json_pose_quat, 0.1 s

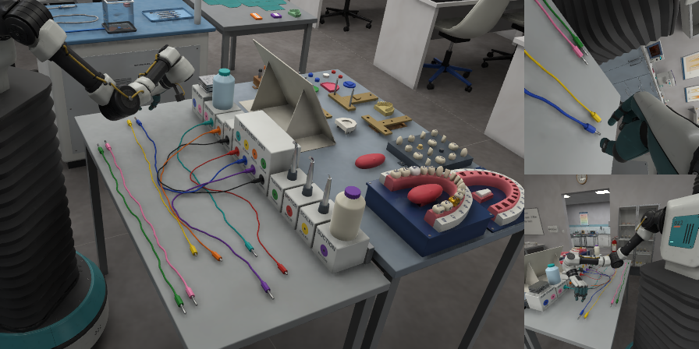R 415 -309 82, 30 32 -90, -60 80 9, 13, tips 15 27 124, 15 66 125, 7 44 74, -10 41 65, -22 39 60. Base. Camera -1160 -1137 1022, 80 18 -57, 28 -96 9
{"arm": {"position": [0.415, -0.309, 0.082], "rotation": [0.195, -0.299, 0.928, 0.110], "gripper": 0.013, "thumb": [0.015, 0.027, 0.124], "index": [0.015, 0.066, 0.125], "middle": [0.007, 0.044, 0.074], "ring": [-0.010, 0.041, 0.065], "little": [-0.022, 0.039, 0.060]}, "base": [0.000, 0.000, 0.000]}

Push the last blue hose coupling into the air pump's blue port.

{"arm": {"position": [0.414, -0.304, 0.080], "rotation": [0.250, -0.350, 0.893, 0.135], "thumb": [0.015, 0.026, 0.125], "index": [0.015, 0.066, 0.126], "middle": [0.007, 0.044, 0.073], "ring": [-0.010, 0.041, 0.066], "little": [-0.021, 0.039, 0.060]}}
